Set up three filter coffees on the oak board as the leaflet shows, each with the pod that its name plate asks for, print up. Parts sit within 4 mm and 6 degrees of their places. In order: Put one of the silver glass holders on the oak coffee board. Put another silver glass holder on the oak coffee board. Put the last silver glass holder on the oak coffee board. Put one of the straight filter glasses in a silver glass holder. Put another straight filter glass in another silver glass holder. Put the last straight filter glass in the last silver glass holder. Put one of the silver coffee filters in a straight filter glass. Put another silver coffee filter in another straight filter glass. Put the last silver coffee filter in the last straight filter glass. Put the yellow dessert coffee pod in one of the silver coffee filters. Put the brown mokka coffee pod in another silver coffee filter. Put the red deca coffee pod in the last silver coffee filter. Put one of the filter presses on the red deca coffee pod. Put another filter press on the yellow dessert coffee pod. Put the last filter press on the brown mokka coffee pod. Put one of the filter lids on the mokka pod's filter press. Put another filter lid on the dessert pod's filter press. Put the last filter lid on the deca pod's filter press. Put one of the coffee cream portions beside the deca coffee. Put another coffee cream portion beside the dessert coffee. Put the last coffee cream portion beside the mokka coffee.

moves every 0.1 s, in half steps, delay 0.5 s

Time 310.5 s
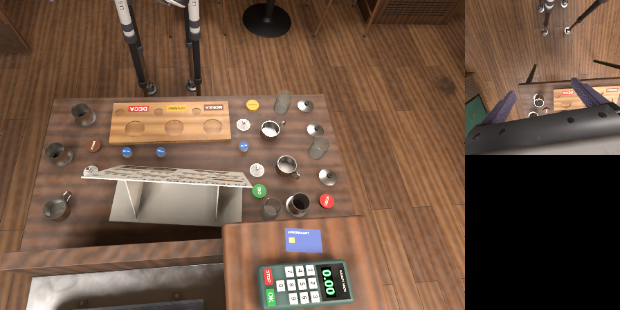C563 R386665463500600501597500524110e469634443

hold
B504499498
B516498492
B531496483
B545494475
B555492470
B559491469
B558491469
B551492472
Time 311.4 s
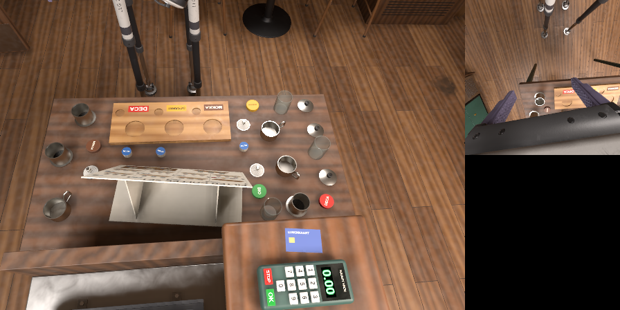C563 R384665458500600500598500522110e466634436

B541494478
B527496485
hold
hold
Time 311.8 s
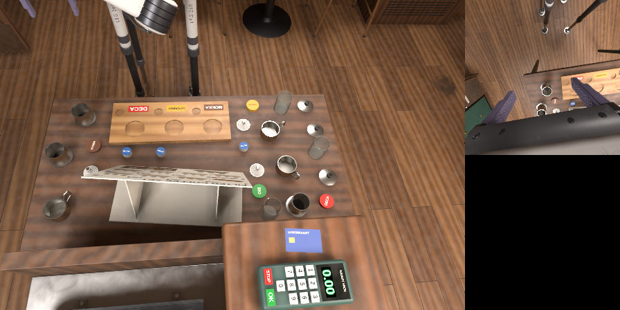C563 R375665438500600501599500513110e456634409

hold
hold
hold
hold
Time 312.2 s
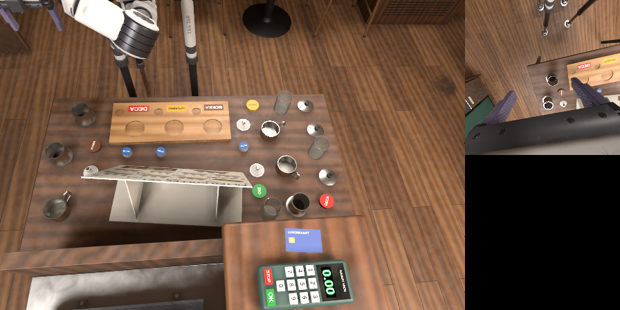C563 R370665427500600501600499508110e449634396

hold
R503510479500504500500
R504524452500508500500
R507538423500516500500
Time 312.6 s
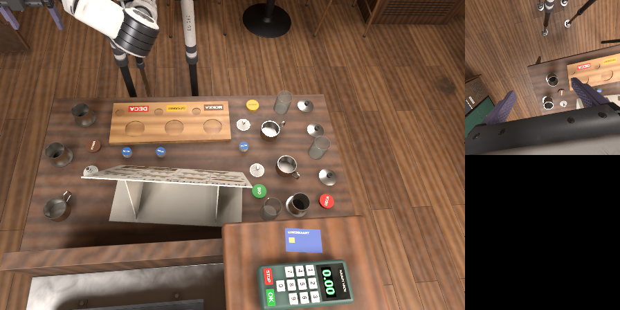C563 R370665429500600501600500508110e449634396

R508546405500522500500e532544488
R508552392500528500500e540538495
R509554386497532501480e536534497
R508554385497536501500e533518503
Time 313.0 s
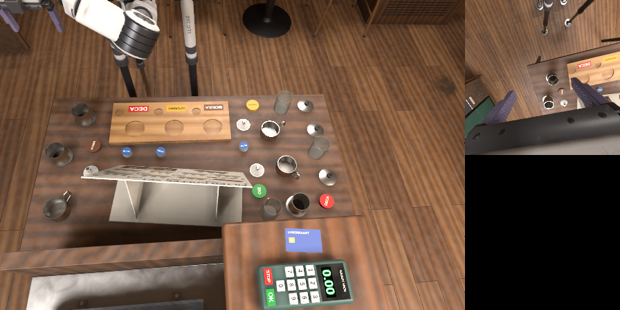C563 R370667424500600501600500505110e450637394

R510554384498538499500e527518501
R509554386498542499500e517520498
R508556385499544502500e508518498
R509556383499544502500e501522494
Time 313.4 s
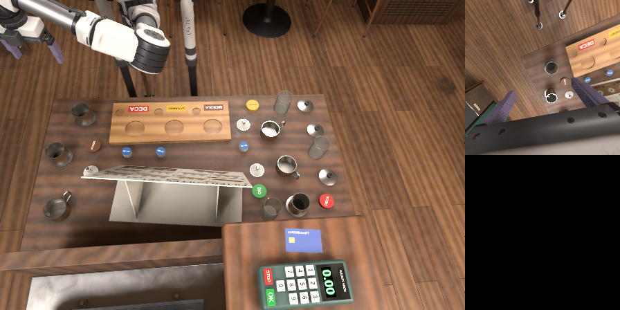C563 R372678403500600501599500486110e457646392

R510554384497542501500e494536487
R509554383497542501500e485544482
R508556385497542501500e476540482
R509556383497542501500e470536483
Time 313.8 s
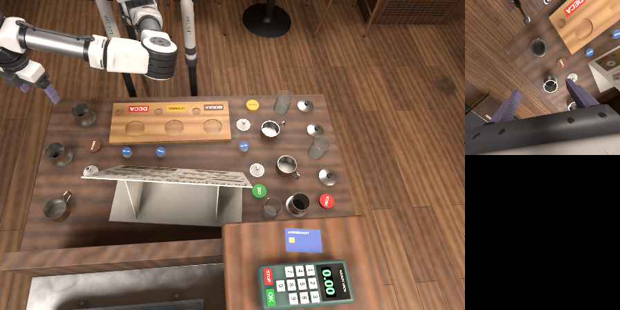C563 R374688382501600501592500461090e460650392

R508554385497540501500e468538484
R508556385497536501500e459534484
R509558388497532501500e452530484
R507560394497526501500e444532485
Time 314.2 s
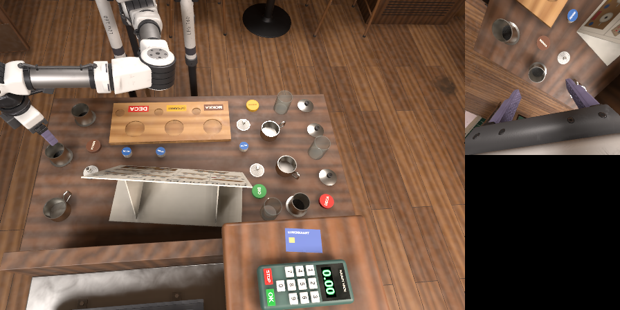C563 R376700358500600501576501435090e459656390

R506558404497522501500e444528489
R502552435497514501500
R502542464
R499524486
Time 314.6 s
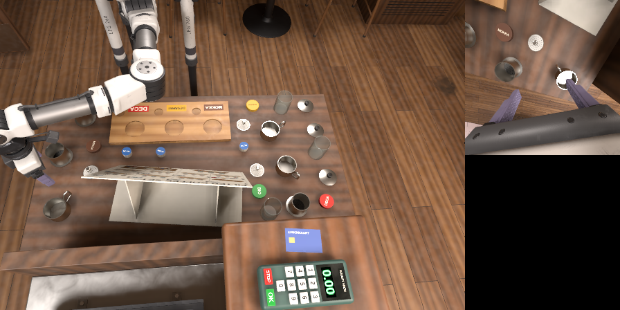C563 R378712334500600501555501417090e452664386

hold
hold
hold
hold
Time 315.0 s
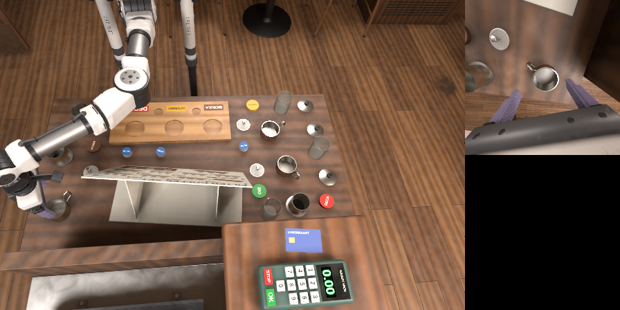C563 R379725317500600501544501410090e440672384

hold
R498512499
R498526499
R498542499
R498550499
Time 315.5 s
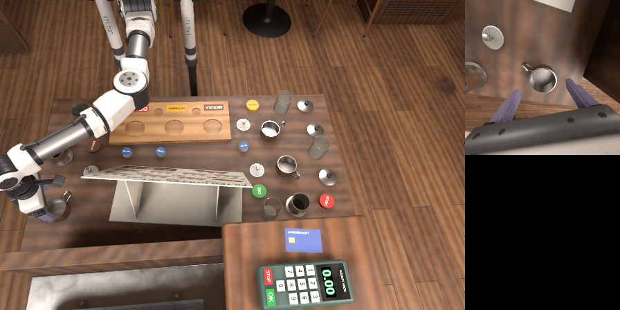C563 R379726317500600500544500410090e440672383

R498552499
R500546500498500499485e501516498
R500536500
R500524500
R500514500
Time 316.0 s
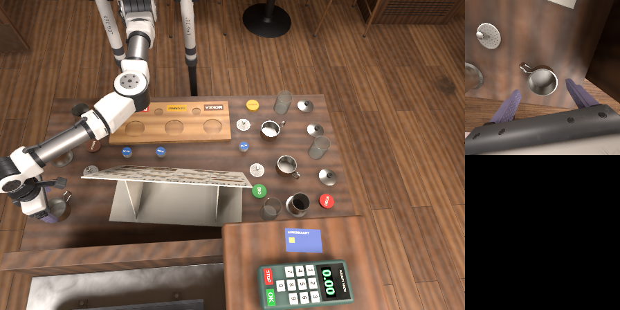C563 R379731317500600500544500410090e440675383

hold
hold
R500498500500500500488
hold
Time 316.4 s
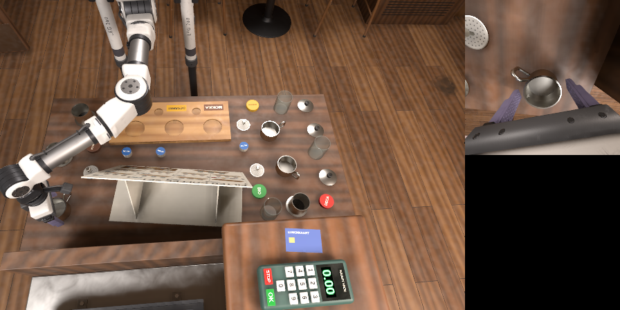C563 R379740317500600499544499410090e440679383

hold
hold
R502478504500496500500
R507456511500490500500
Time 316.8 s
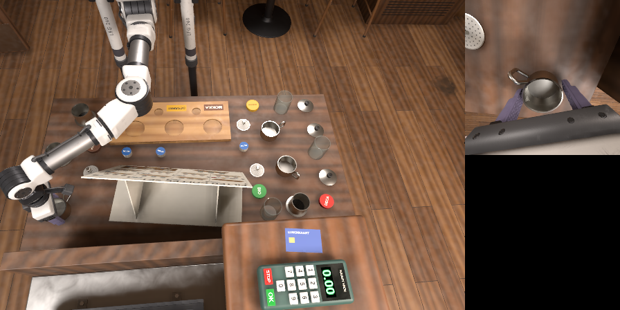C563 R379742317500600499544499410075e440680383

R525446537500472500500
R541454565502454501500e585474516
R556466584502438501500
R561478592502428501500
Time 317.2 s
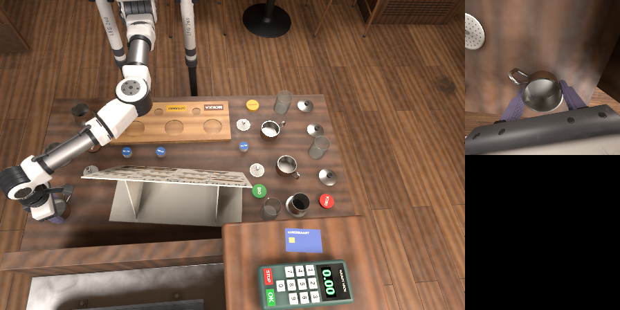C563 R379741317500600500545499411066e440679383

R559486591502422501500
R555492586503422499500
R552496582503422499500e576492536
R550498581502422501500e574492540
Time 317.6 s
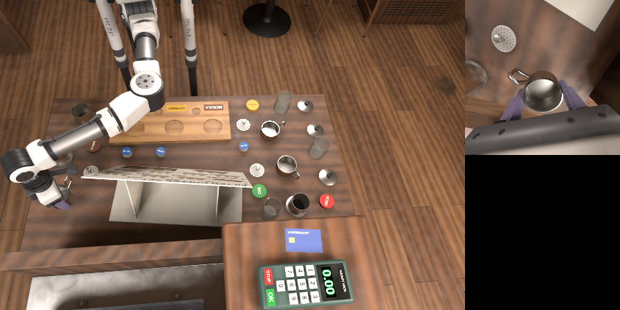C563 R385732326500600499564499423066e450675385

R550498581502422501500e569492544
R551502580502422501500e566496546
R551500580503420499500e564492550
R552496582502420501500e563488554
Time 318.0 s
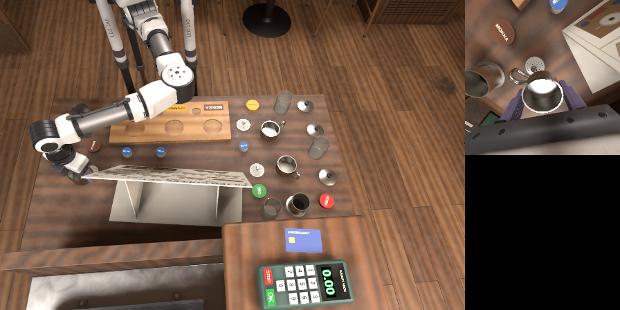C563 R396729344500600499595499468066e471674392

R555500589502422501500e567492563
R561500592502424501500
R562506597502428501500
R561510595502436501500
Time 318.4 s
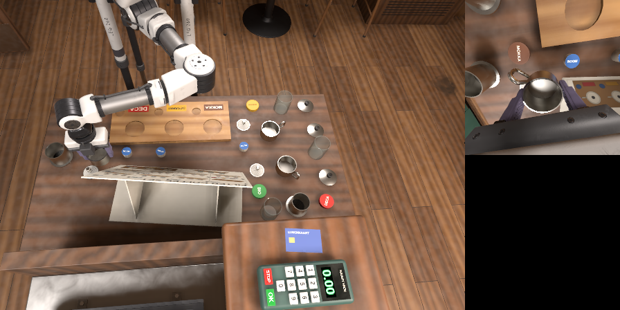C563 R408728363500600499595500531066e489671404

R545520571502456501500
R525528542503478499500
R511522518
R504508505500498500500
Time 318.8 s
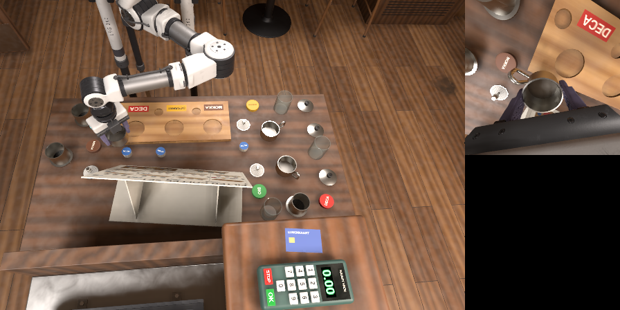C563 R420728382500600499565500576066e503670419

hold
R500500500500500500500
hold
R499512502
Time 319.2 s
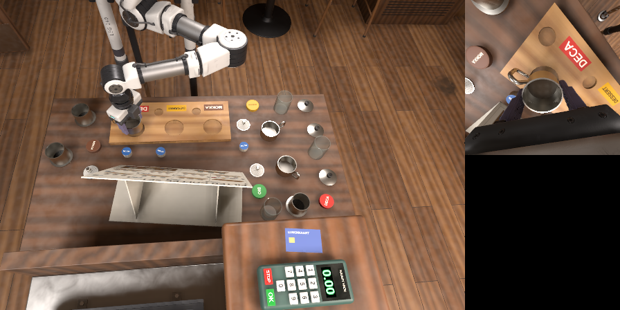C563 R427733393500600500548500588066e510673428

R498524503e499504497
R496526502
R497522501
R500514500
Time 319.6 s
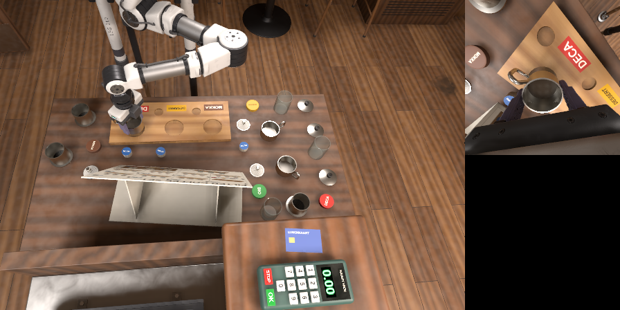C563 R427733393500600500548500588066e510673428

R501502498500498500500
hold
R500500500
R502500501500500500513
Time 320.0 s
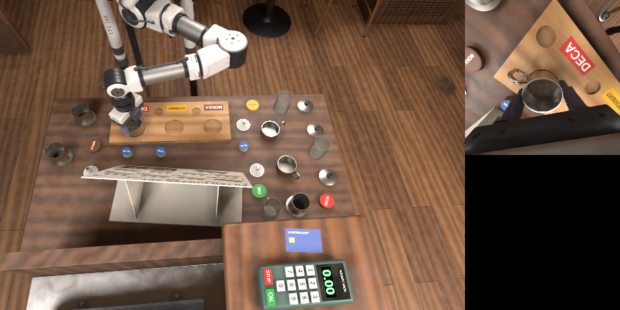C563 R426737393500600500548500588066e510673428

hold
R500500500
hold
R500496500
R500476500
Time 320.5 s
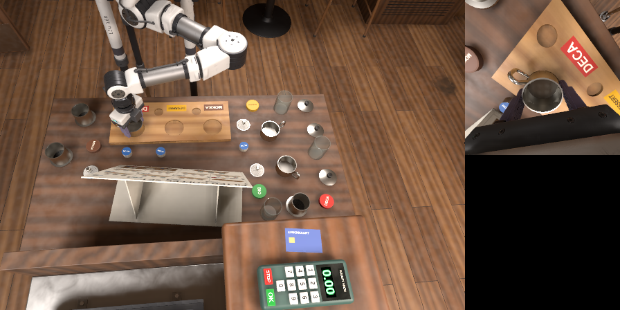C563 R426738393500600500547500588066e510675428

R502454501
R515448497
R534454492
R567466483
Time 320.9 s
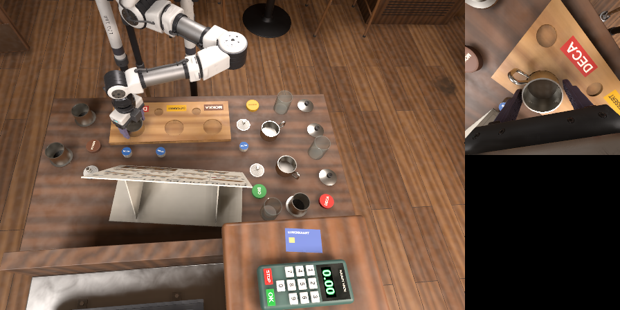C563 R426738393500600500547500588079e510675428

R596478476e535490580
R617486472
R625488470500502500511
R627492471
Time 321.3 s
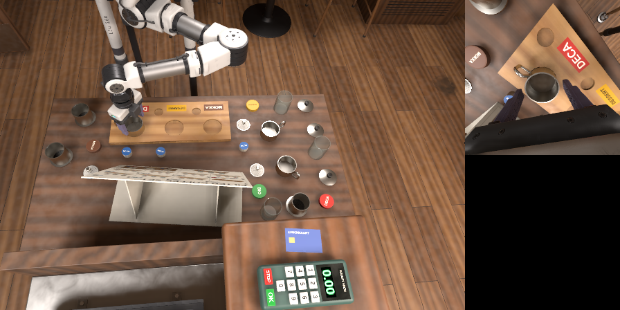C563 R429730393500600500547500588079e511670431

R625494470501500498500e516502562
R625494470e508498546
R626494468e506498538
R626494468e506504531
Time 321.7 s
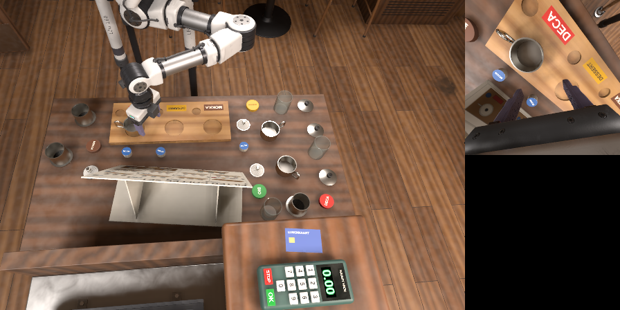C563 R446725388500600500547500588079e517670444

R625494470e503500520
R625494470e501498510
R626494468e500498500
R626492468e499496490
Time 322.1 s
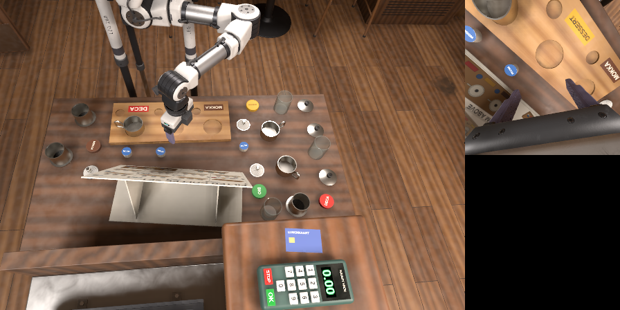C563 R475724381500600501548500588090e521671460

R623496469498502499500e497498480
R624494467e495494472
R625494465e492492461
R625496465e489494450
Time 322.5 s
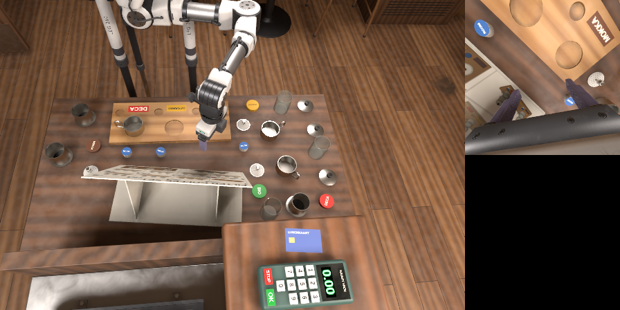C563 R499723376499600501548500588090e521672462

R623498466
R617502468
R607510469
R575522478
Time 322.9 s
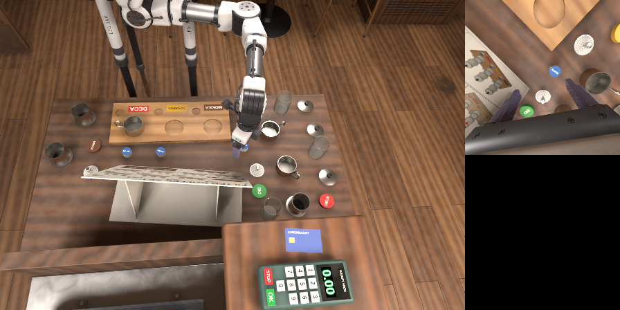C563 R525722370499600501549500587090e521671459

R540528486
R516520493
hold
hold
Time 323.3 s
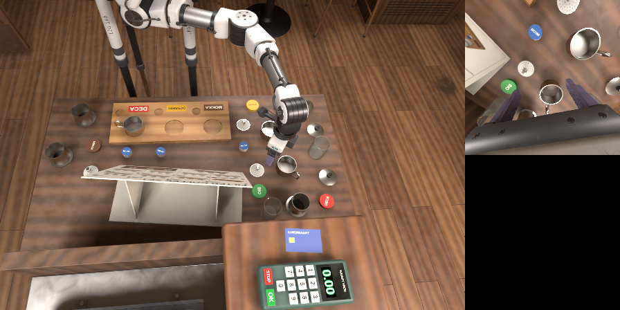C563 R554721363499600501548500587090e516671442

hold
R501514498
R501528498
R499542497
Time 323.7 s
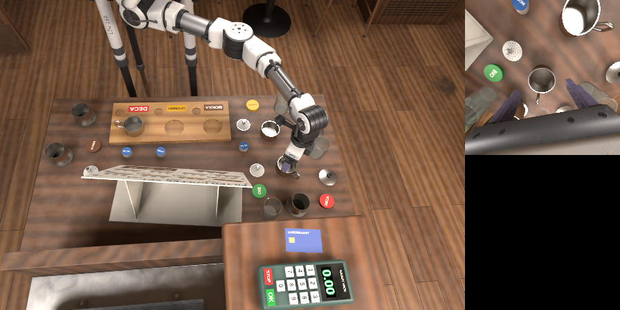C563 R562726361500600500548500587090e514673437

R499548497e502518501
R501550498e500516500
R500548500500500500485
R500540500
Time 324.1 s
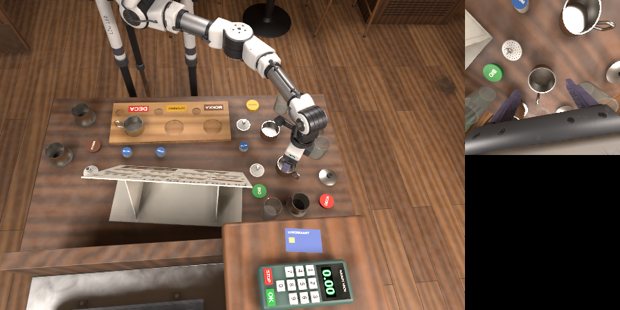C563 R562728360500600500548500587090e514674437

R500526500
R500512500
R500504500
hold
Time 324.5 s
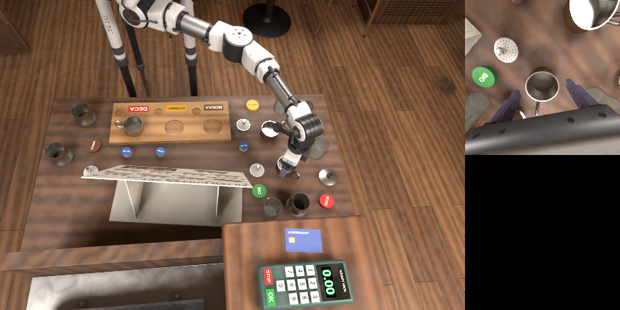C563 R562736360500600500549500587090e514677437

R500500500500500500487
hold
hold
hold
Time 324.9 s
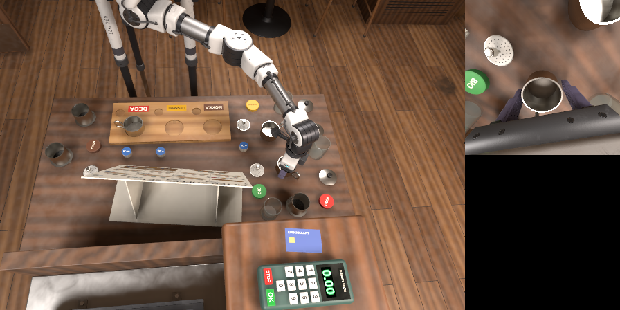C563 R562742360500600501549499587075e514680436

hold
hold
hold
hold
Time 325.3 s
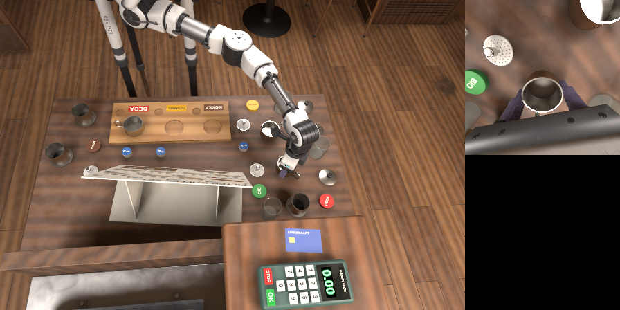C563 R562742360500600501549499587066e514680436

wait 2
R496478502500502500500
R490458506500508500500
R467448514500518500500
R439452523500530500500
R411460532500546500500
R392470540500558500500e523482582
R384478542502568501500e516482573
R384484542502572501500e511494561
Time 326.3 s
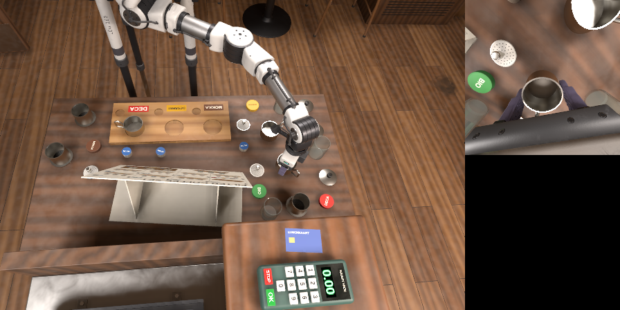C563 R559736361500600500554499584066e516677441

R388490540502574501500e507500548
R393492538502574501500e505498544
R396494538502574501500e503500531
R394492537501574503500e501498526
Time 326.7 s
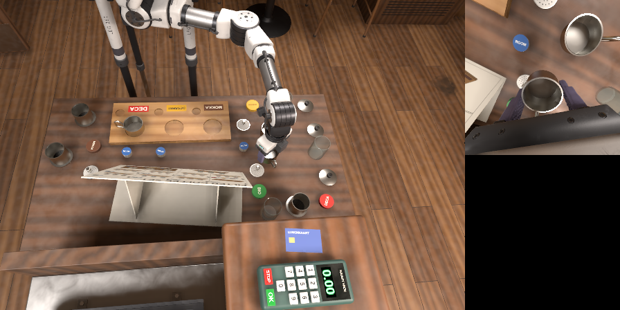C563 R541729368502600500578499562066e520675454

R394494537502574501500
R394492537502574501500
R391490537502574501500
R388494540502574501500e499496497
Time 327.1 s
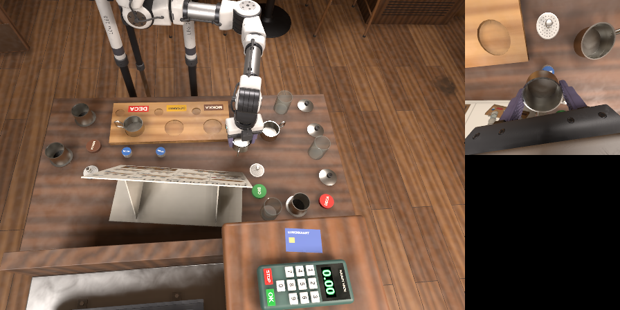C563 R518727376502600500599499514066e522674465

R382498541502570501500
R380504542502566501500
R389516538502554501500
R406528532502542501500e498514467
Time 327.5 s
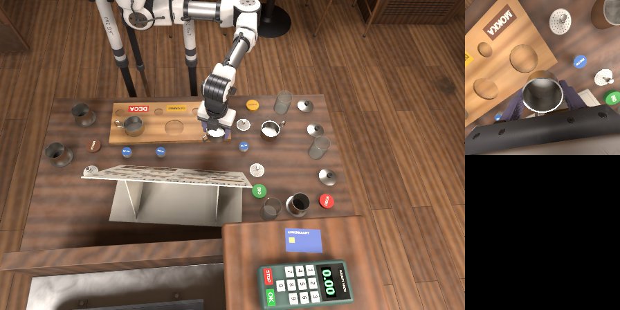C563 R494725384501600499590499456066e522674470

R438538520501526503500e499516477
R470540508499512502500
R492528502499504502500
hold
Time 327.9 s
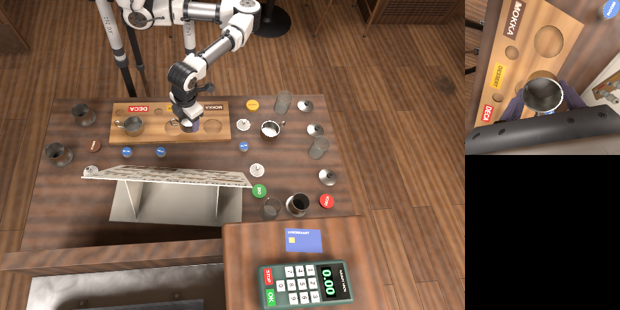C563 R470725393501600500561499421066e522675466

R500500500
hold
R500500500
hold
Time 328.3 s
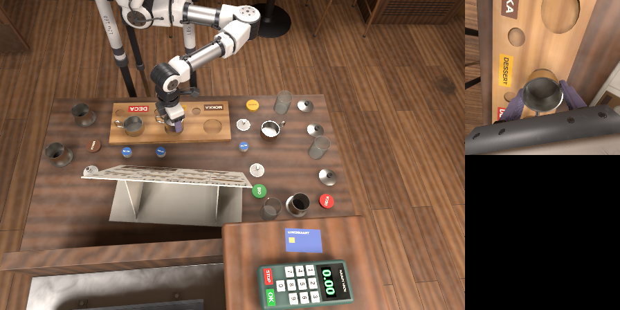C563 R461732396500600500551500414066e521678463

R497506501
R496518500
R495526497500502500500
R498526499
R500518500
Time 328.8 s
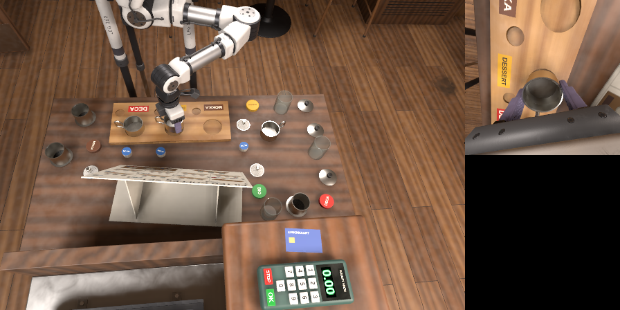C563 R461733396500600500550500414066e521679463

hold
hold
R500502500501500498513
hold
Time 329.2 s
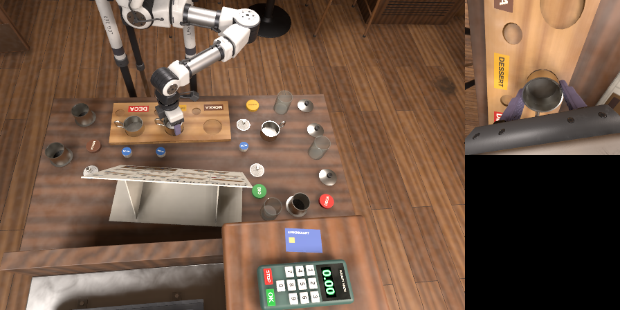C563 R461737395500600500550500413066e521680463

R500502500500500500500
hold
R500496500
R500474500
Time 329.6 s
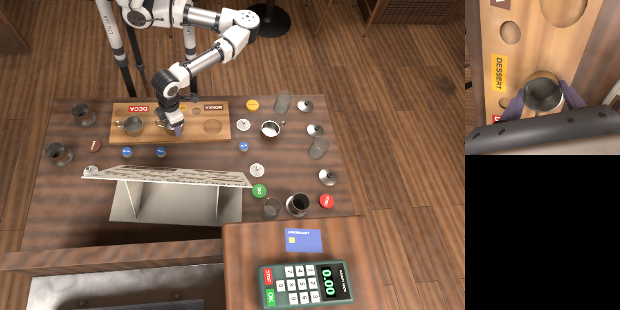C563 R461738396500600500550500413066e521682463

R503452499
R516446500e503468511
R538452501500502500500
R574464498500504500500
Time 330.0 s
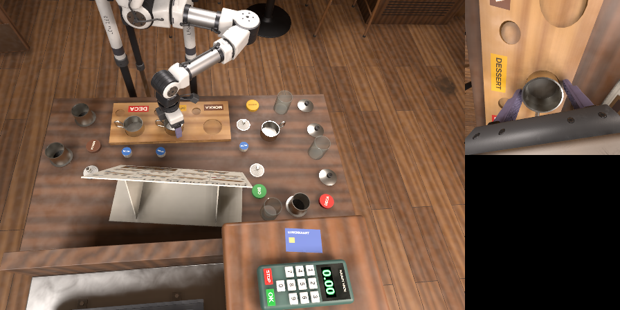C563 R461739396500600500550500413079e521682463

R606476500500508500500
R624484501500510500500
R631486500500512500511
R632488499501512498500
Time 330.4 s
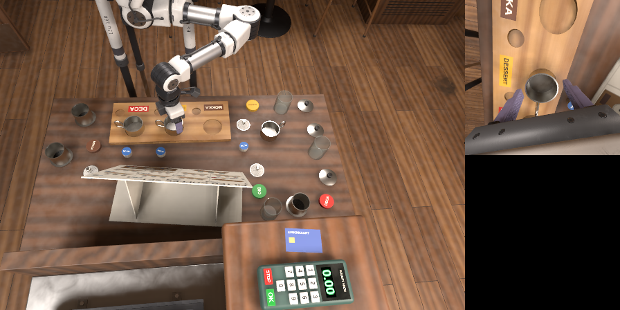C563 R463729396500600500550500413079e521678463

R632490499501512498500
R633490500501512498500
R633490500498512499500
R632492499498512499500
